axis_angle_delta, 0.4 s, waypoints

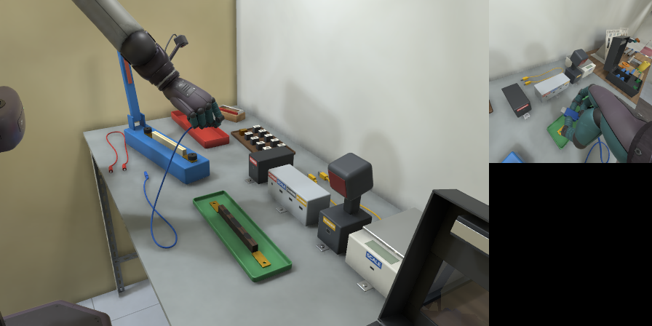R 554 -190 217, 31 18 -93, 50 -87 0, 5, tips 19 33 107, 18 61 108, 6 45 63, -11 43 56, -22 41 51. Base. Camera 239 -1046 583, 39 80 -46, 90 -43 0

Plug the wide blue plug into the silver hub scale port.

position: 6.6 -8.0 -4.3; rotation: 0.00 -0.02 -1.00 24.1; gripper: 0.0; thumb: 0.1 2.3 -1.6; index: 0.5 -2.4 -1.8; middle: 0.0 0.0 0.0; ring: 0.0 0.0 0.0; little: 0.1 -0.1 0.0
base: 0.0 0.0 0.0
